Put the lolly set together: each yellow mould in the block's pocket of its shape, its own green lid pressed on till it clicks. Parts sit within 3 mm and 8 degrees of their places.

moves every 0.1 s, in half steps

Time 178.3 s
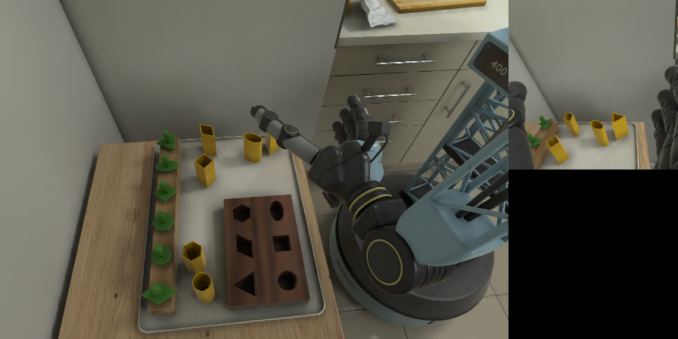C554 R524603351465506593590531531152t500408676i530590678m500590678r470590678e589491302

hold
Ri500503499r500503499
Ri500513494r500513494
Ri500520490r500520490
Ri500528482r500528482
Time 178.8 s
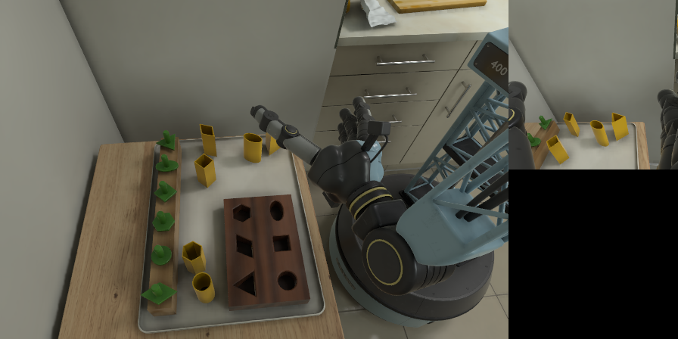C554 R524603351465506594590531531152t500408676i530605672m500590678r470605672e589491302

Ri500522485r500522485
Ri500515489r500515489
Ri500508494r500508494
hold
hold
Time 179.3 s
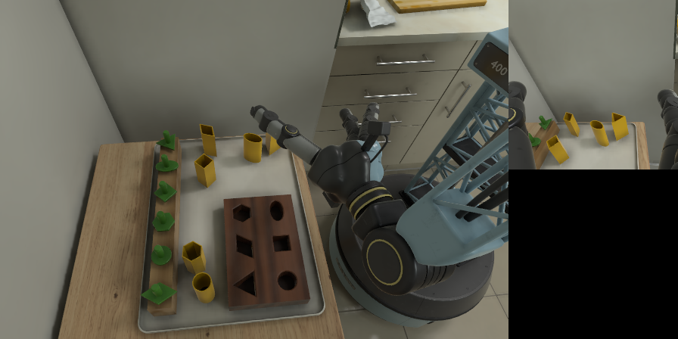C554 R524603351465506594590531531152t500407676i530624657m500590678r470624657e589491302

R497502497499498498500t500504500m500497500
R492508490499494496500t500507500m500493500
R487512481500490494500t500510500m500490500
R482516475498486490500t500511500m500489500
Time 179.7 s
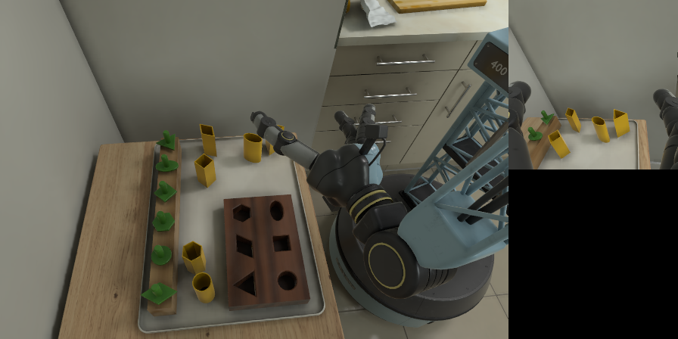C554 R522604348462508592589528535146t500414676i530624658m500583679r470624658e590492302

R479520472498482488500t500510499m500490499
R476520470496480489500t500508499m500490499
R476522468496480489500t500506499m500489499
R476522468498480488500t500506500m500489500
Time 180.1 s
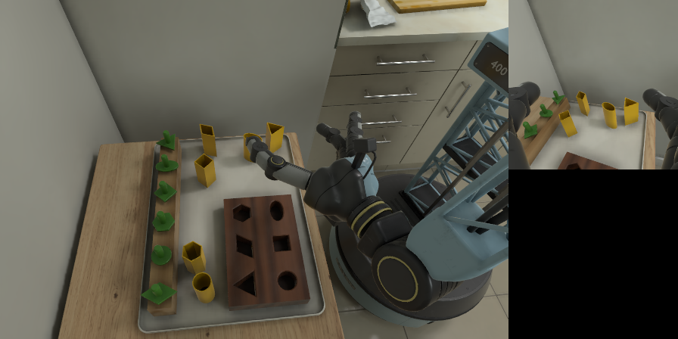C554 R517609342451513586586522546122t500424676i530623658m500570678r470623658e590492301

R476522468497480486500t500507500m500489500
R475522467497480486500t500508500m500489500
R476522468495480487500t500508500m500488500
R476522468496478489500t500509500m500488500
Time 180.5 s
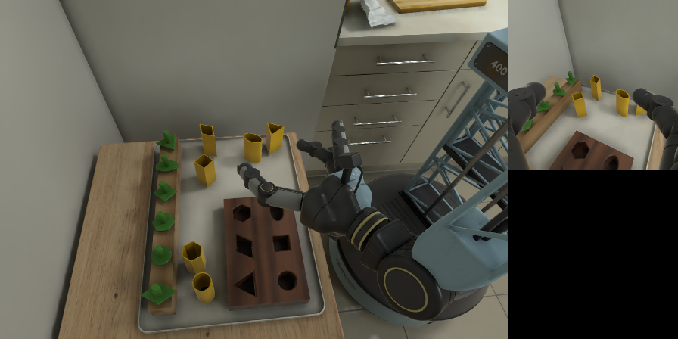C554 R511614335441520578581514558101t500432676i530623658m500557678r470623658e590492301

R476520468496478489500t500509500m500488500
R477522468497480486500t500509500m500488500
R475522467497480486500t500509500m500488500
R475522467497480486500t500509500m500495500
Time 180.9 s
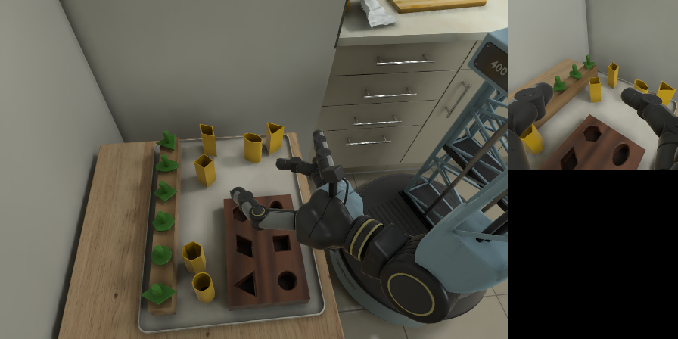C554 R505619327432527568572508569078t500441676i530623658m500543678r470623658e589492302

R476520468495480487500t500509500m500495500
R474520469496478489500t500510500
R474522469496478489500t500511500
R476524468497480486500t500511500
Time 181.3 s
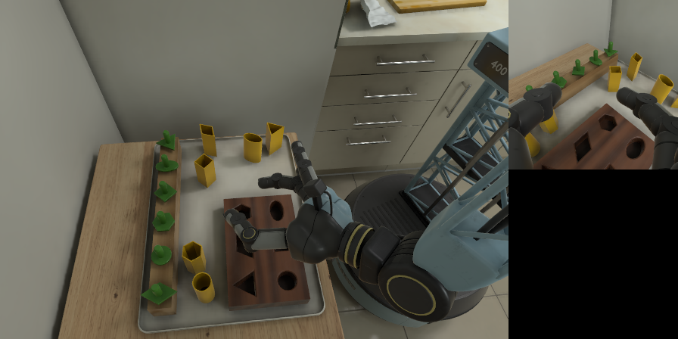C554 R500624320426535557562504579063t500452676i530623658m500538678r470623658e588492303

R476522468497480486500t500503499i500500499m500494499r500500499
R474520469495480487500t500501500i500501499m500500501r500501499
R474520469495480487500t500502500m500501500
R474522469497480486500t500503500m500498500
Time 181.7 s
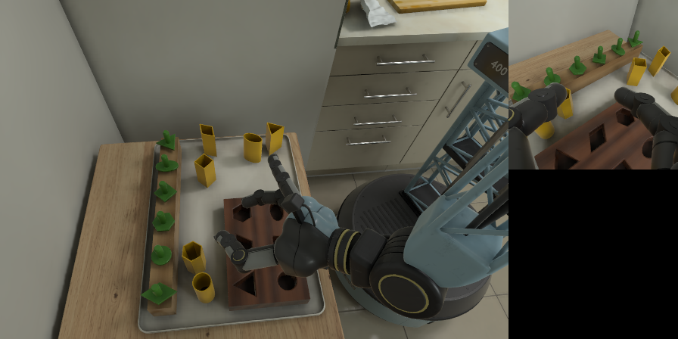C554 R494629313422544545550500586057t500456676i530621660m500537678r470621660e585491306

R476522468497478486500t500508499i500500499m500491498r500500499
R476522468495478487500t500502500i500503497m500501500r500503497
R474520469495480487500t500501500i500504496r500504496
R472522470497480486500i500505496r500505496
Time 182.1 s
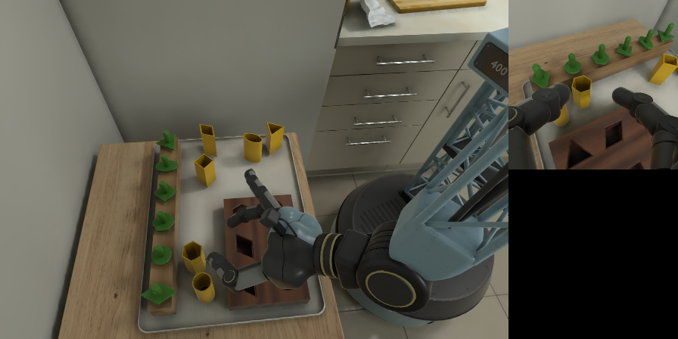C554 R488634306421552533537497593051t500461676i530620661m500535678r470620661e582492308

R473522467497480486500i500505496r500505496
R474522469496480489500i500504496r500504496
R474518471496480489500i500502498r500501498
R477518472496482489500r500502498
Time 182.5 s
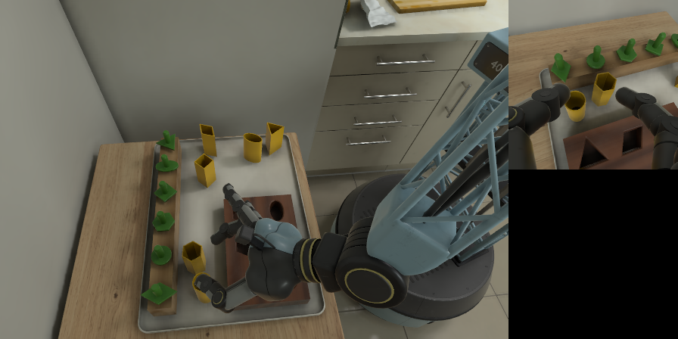C554 R483639299422560521523496597054t500460676i530623659m500537678r470622659e578493311

R481514477497484491500i500503497r500504496
R485512482497488492500r500505496
R491508488498492494500
hold
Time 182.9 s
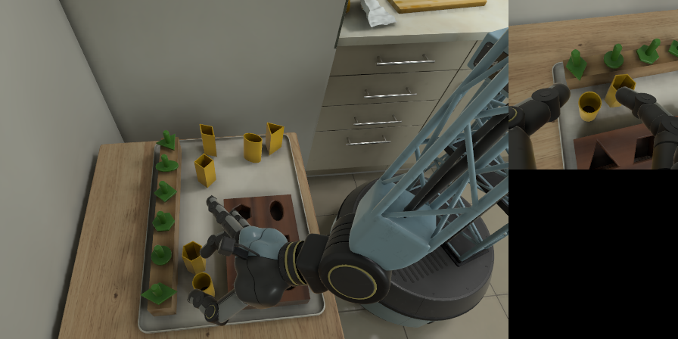C554 R479642294425564513514496599054t500460676i530622659m500537678r470624657e576494313

Rr500500499
hold
hold
R498514501
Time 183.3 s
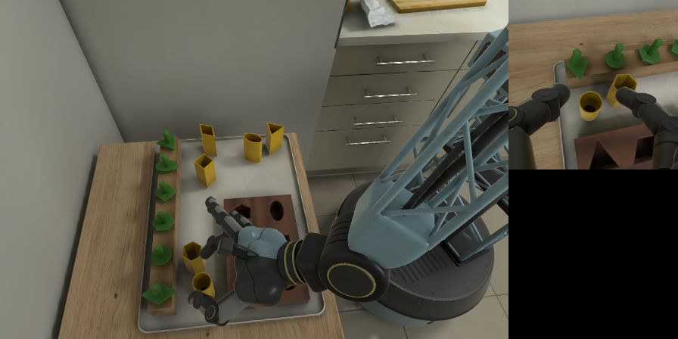C554 R479642294425564513514497599054t500460676i530622659m500537678r470624657e576493313

R496536500r500501500
R496538500r500500501
Rr500500501
hold
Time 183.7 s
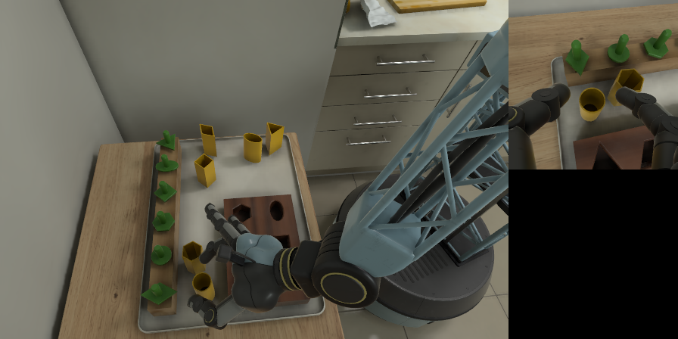C554 R478648294425564513514496599054t500460676i530622659m500537678r470625657e573498312

hold
R500504500i500503498
R500520500500502500500t500503500m500497500
R500534500t500507500m500493500e492528484
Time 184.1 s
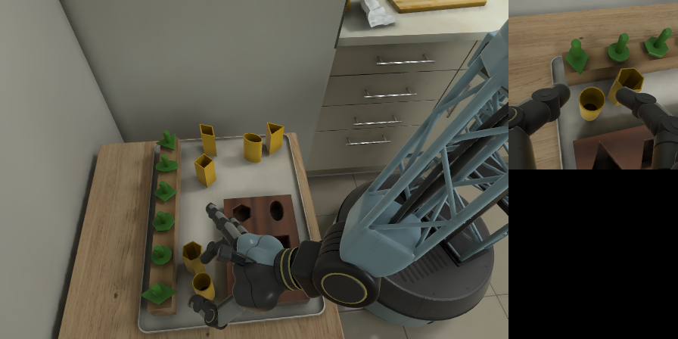C554 R479649294425564513514497599053t500460676i530623658m500537678r470623658e572499311

R499536498500502500500t500510500m500490500
R500528500t500501500m500499500
R501514502t500504499i500498502m500494499r500500499
Rt500501500i500501500m500499500r500501499
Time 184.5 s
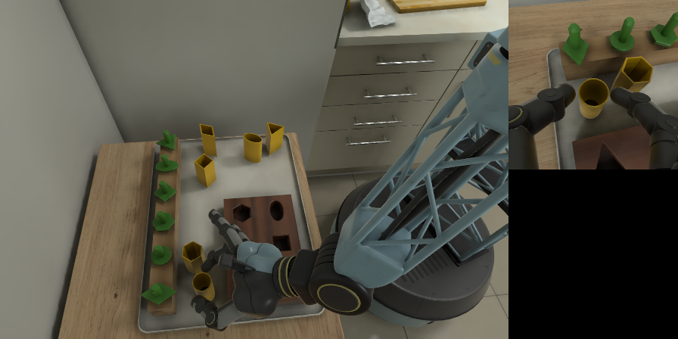C554 R479655294425564514515497599041t500466676i530624657m500531678r470623659e571504309

Rt500504500m500496500r500502498
Rt500504501m500496501
Rt500504500
Rt500501500m500498500r500503497
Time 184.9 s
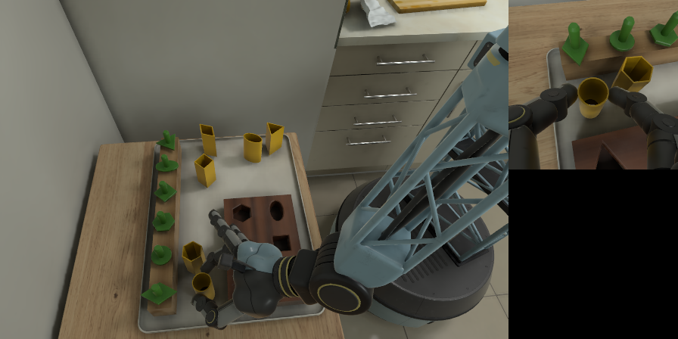C554 R479655294425564514515497599033t500470676i530624658m500527678r470622660e571504309

Rt500506498i500498501m500491497r500501499
Rt500510497i500494505m500484494r500496503
R500496500t500512496i500491507m500482493r500493506
R500476500t500512496i500492506m500482493r500492506
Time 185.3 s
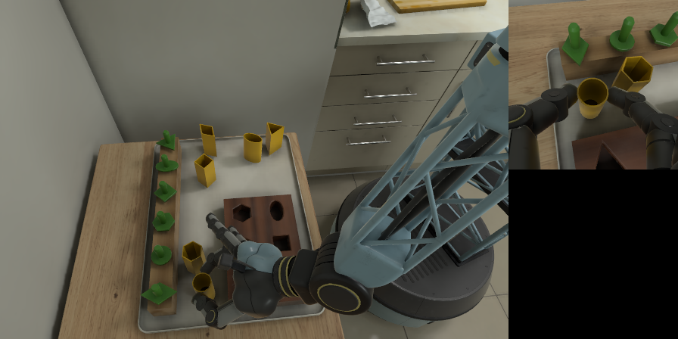C554 R479655294425564514515497599030t500471675i530616665m500525677r470616665e571504309

R507452502500498500500t500513496i500495504m500481494r500494504
R529432504500490500500i500498501r500495503
R554428508500482500500r500494504
R577442512500476500500i500500499r500493504
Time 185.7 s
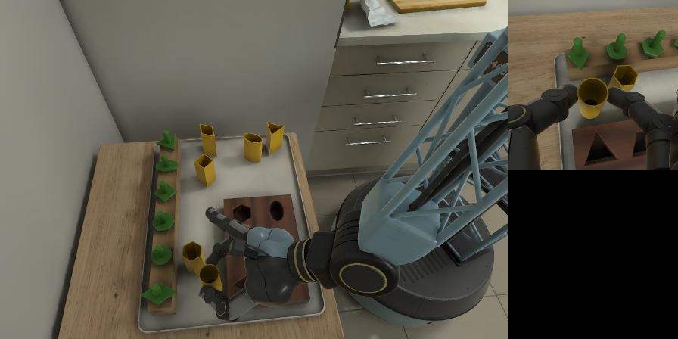C554 R485643295424564508508497600030t500471675i530606672m500525677r470609669e576492314

R593464515500472500500i500502499r500493504
R599484515500468500500
R597494515500468500500r500495502
R581500513499474498500
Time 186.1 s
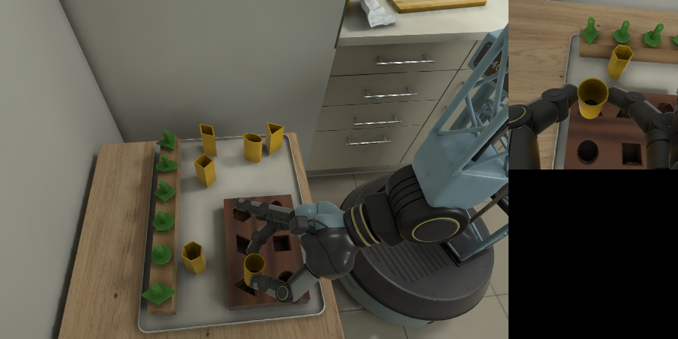C554 R505637298424564492486496599030t500471675i530606671m500525677r470602673e580481323

R560502508499480498500r500495502
R531502503r500495502
R511502500500496500500
hold
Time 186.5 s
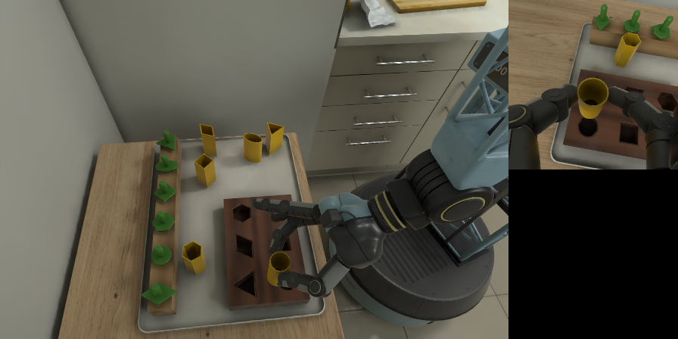C554 R513637298425565485477496597030t500471675i530607671m500525677r470596676e580479326

hold
hold
hold
R519506506500502500500
R538516510500504500500
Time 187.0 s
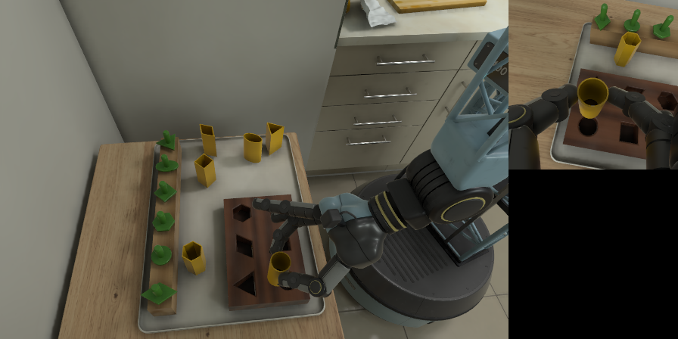C554 R515638299425565485477496597030t500471675i530607671m500525677r470595676e580479326

R534534507
R518550502
R504552500
R500542500
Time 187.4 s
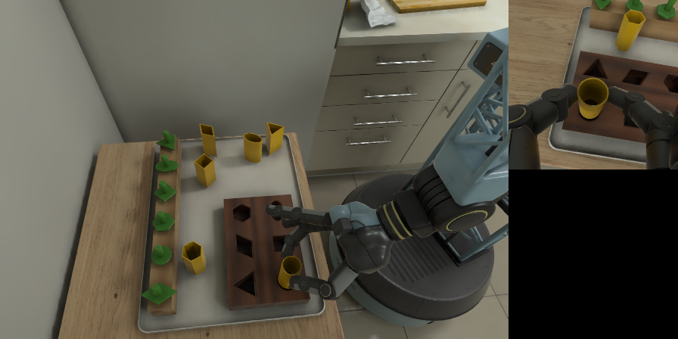C554 R519647300425565486479496598030t500471675i530607671m500525677r470595676e576487321

R502536499e482534481
R500534500e485532482
R500522500
hold
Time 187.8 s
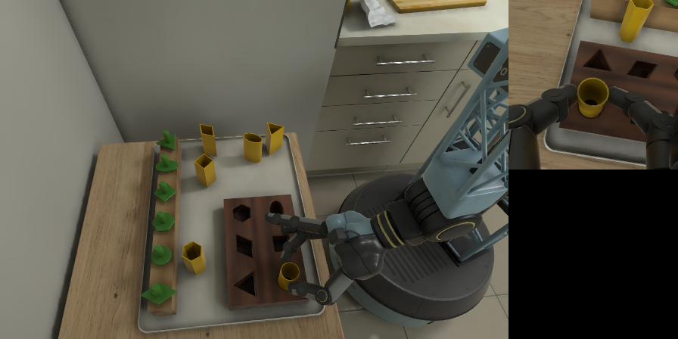C554 R519654299425564486478496598030t500472675i530607671m500525677r470595676e572493318

hold
R500502500
Rt500510497m500486495
R500500500t500503499m500495499
Rt500499500i500501500m500501500
R500498500
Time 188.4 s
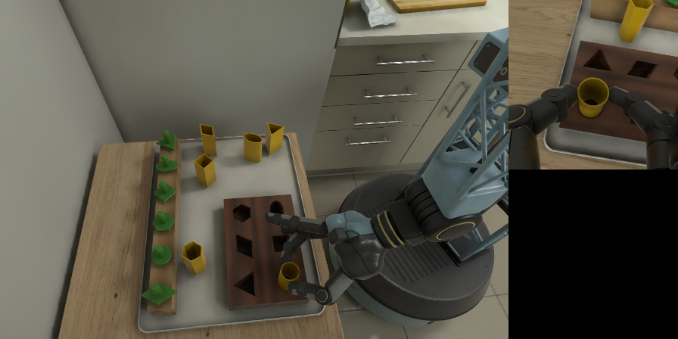C554 R520654300425565486478497598031t500471675i530607671m500526678r470595676e572493318

Rt500499500
Rt500499500i500500501m500500499
Rt500497500i500500501m500502500
Rt500493500i500505497m500507500r500510495
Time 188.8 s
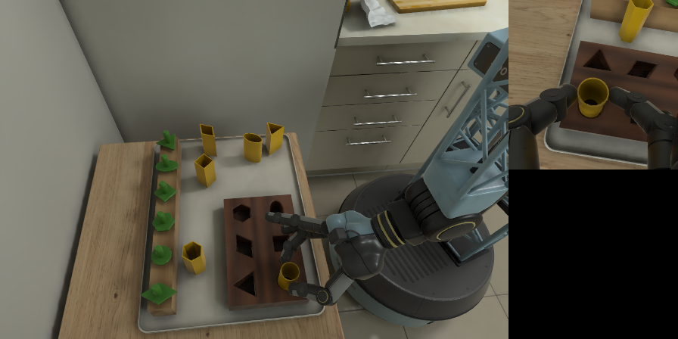C554 R520654299425565486478496598035t500469675i530608671m500527677r470595676e572493318

Rt500493500i500509493m500507500r500517491
Rt500496500i500514489m500505500r500517491
R501490502i500510492r500516489
R501468502t500496500i500509492m500504500r500514489
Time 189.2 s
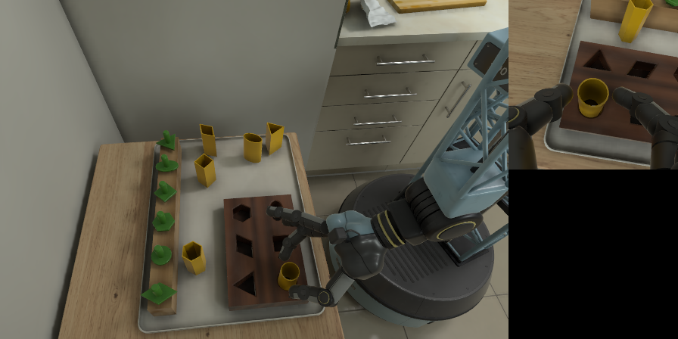C554 R520653300425565486478496598046t500464675i530619662m500533678r470613666e573492318

R486454503499506498500i500506495m500505500r500511491
R455460506499520498500
R429476509500530500500r500504497
R419490511502534499500
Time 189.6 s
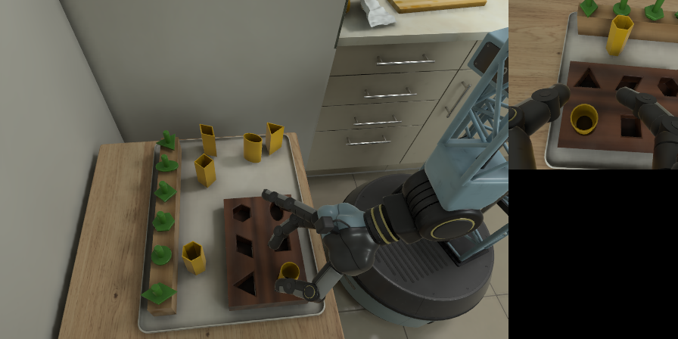C554 R511645301424565495491497600054t500460675i530625657m500538678r470624658e577486320

R418496513502536499500
R418498513500536500500
R418502513500536500500
R416500514502536499500
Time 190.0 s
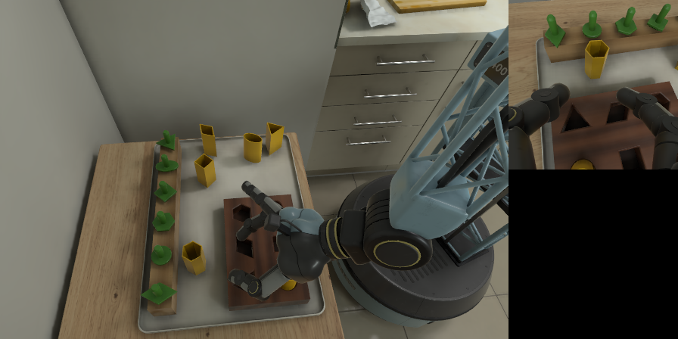C554 R493645305426565515517497598055t500460675i530625657m500538678r470625657e576490317

R417500511502536499500
R419502511502536499500
R429506511500530500500
R446516509500522500500
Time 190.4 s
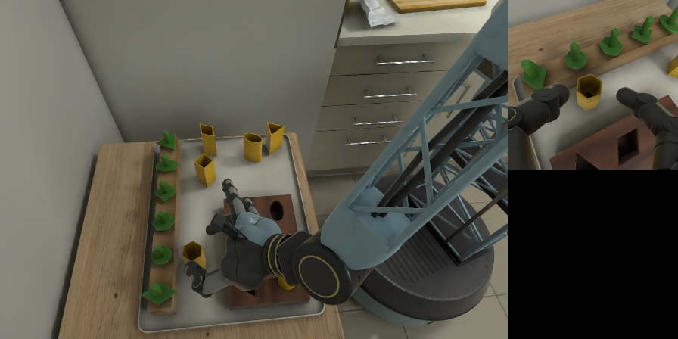C554 R476645308432565534541496591055t500460675i530625657m500538678r470625657e571498315

R468520505501514502500
R488512502501506502500
R498502501
hold
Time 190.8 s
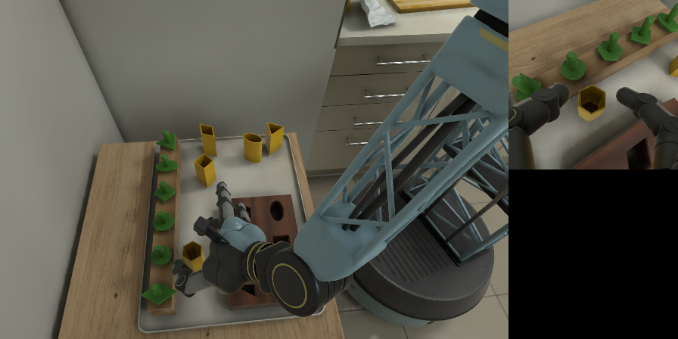C554 R472648309434565538547496588055t500460675i530625657m500538678r470625657e567503314

hold
R500518500t500502500m500498500
R499534503t500506500m500494500
R499538503t500509500m500491500
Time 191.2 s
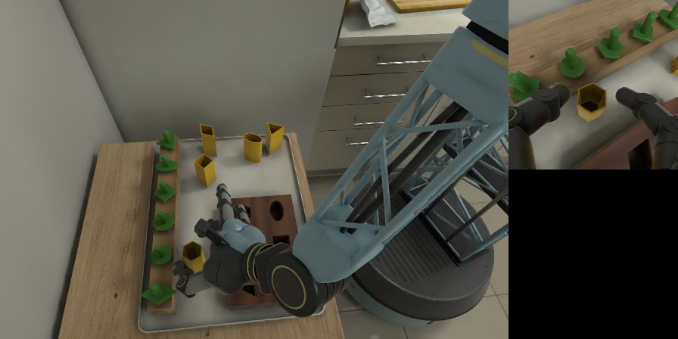C554 R472651309434565538547496588052t500461675i530625657m500537678r470625657e566506313

R500528500500500500500t500511500m500489500
R502514499t500503500i500499501m500495500r500498501
Ri500500499m500501500r500499500
Rt500499500m500500501
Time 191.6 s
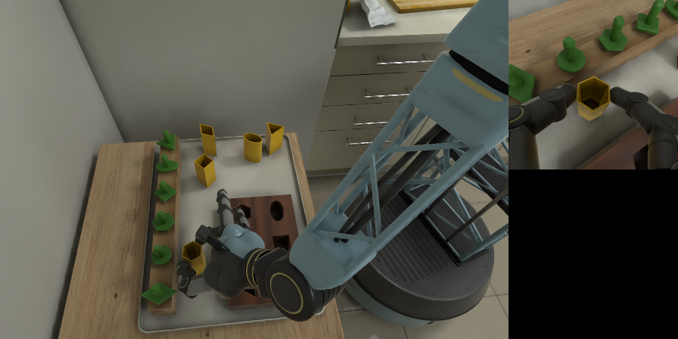C554 R472655309434565538547496588037t500468675i530624658m500529678r470623658e565509312

Rt500505499i500498502m500492498r500499501
Rt500511497i500496504m500483495r500497503
Rt500500501i500501500m500499500r500501500
Rt500503499i500499500m500495499r500501500
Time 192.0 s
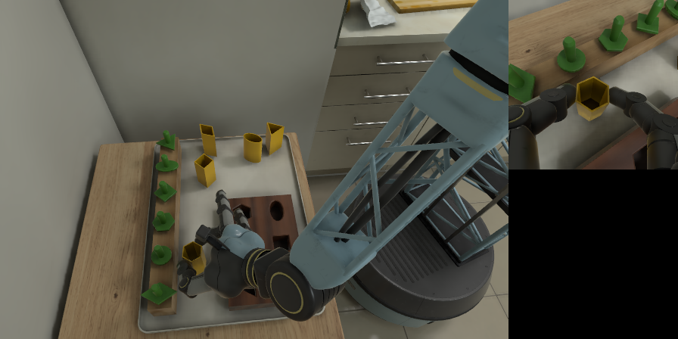C554 R472655309434565538547496588033t500470675i530622659m500526677r470622659e565509312

Rt500508498i500496503m500488497r500494505
R500496500t500513496i500492506m500480493
R501474502i500492506r500492506
R502450506t500513496i500492506m500481493r500492506e519460510
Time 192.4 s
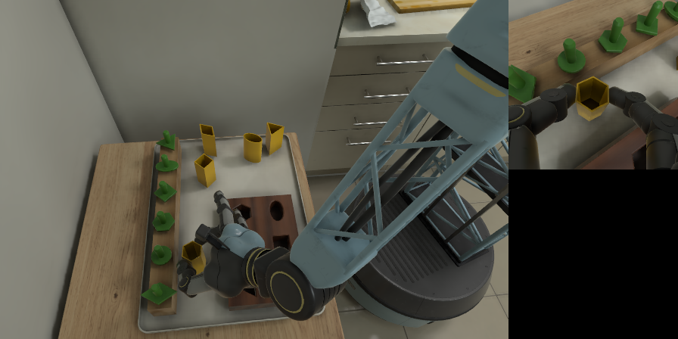C554 R472653309434565538547496588032t500470675i530616663m500525677r470617663e566507313

R513430525i500492505m500481494r500492506
R527426545500498500500i500492505r500492505
R539442571500496500500i500492505r500492505
R549466586500494500500i500492505r500492505
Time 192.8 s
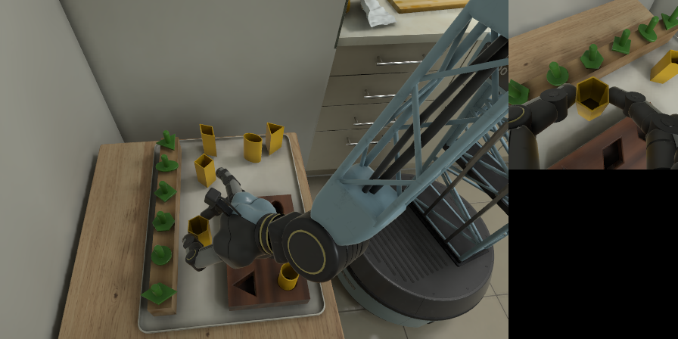C554 R477639318433565537546496589031t500470675i530607669m500525677r470607670e572492319

R553486591502494499500i500492505r500492505
R550496590502496499500i500492504r500493504
R542500574500496500500i500492504r500496502
R530500553
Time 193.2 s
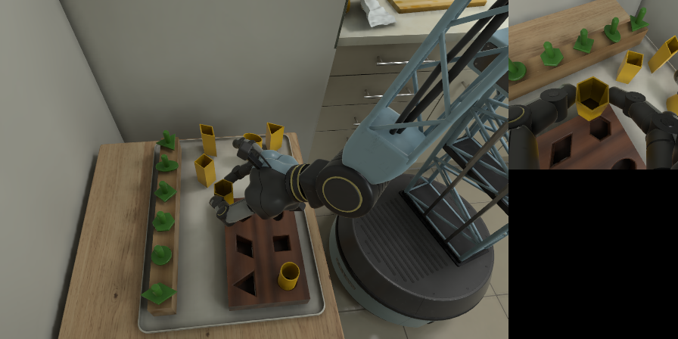C554 R488637336432565533541496591031t500470675i530598675m500525677r470599675e575484325

R517500528r500498500
R505502509
R500500500502500499500r500497501
hold
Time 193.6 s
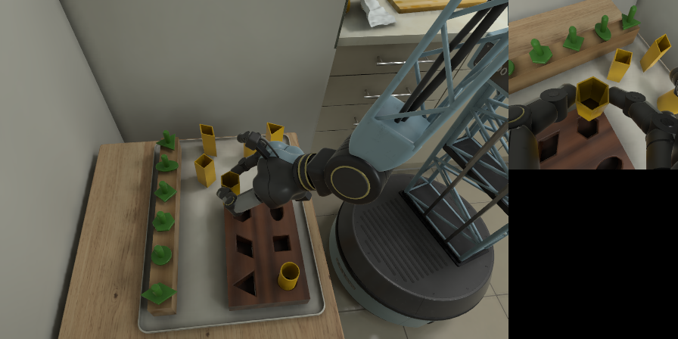C554 R490638340432565534541496591031t500470675i530595676m500525677r470597675e575483327

hold
R519508493497502499500
R533518486497502497500
R529534487
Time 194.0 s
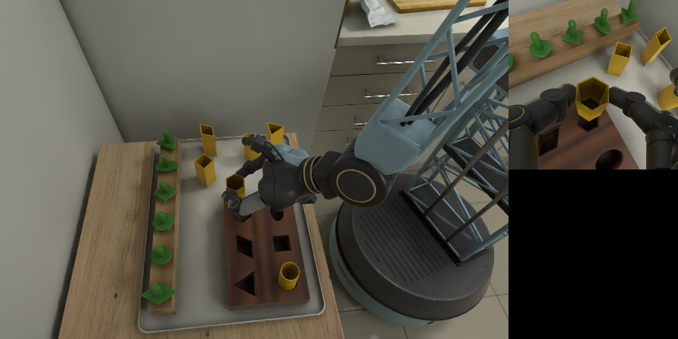C554 R494639338433566533542497591031t500470675i530595676m500525677r470596676e575484326

R515548494
R504550499
R500542500
R500538500498500501500
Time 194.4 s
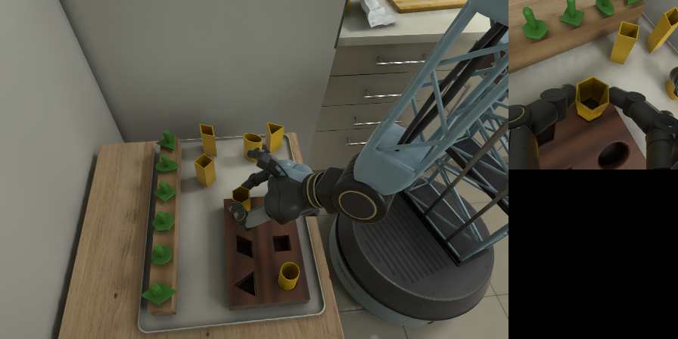C554 R495649337433566534542496591031t500470675i530595676m500525677r470596676e570491322

R500536500
R500522500
hold
hold
